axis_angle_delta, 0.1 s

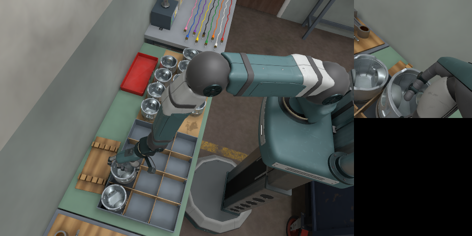R 556 247 149, -4 16 -99, 98 20 -1, 60, tips 15 7 125, 20 49 120, 3 115 123. Base. Camera 391 491 1069, 3 -51 -86, -96 -27 12

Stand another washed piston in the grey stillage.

position: 0.1 -0.1 -0.3; rotation: 0.56 -0.69 0.46 0.3; gripper: 4.5; thumb: 0.0 2.4 -0.3; index: 0.0 0.0 0.0; middle: 0.1 -2.3 0.3
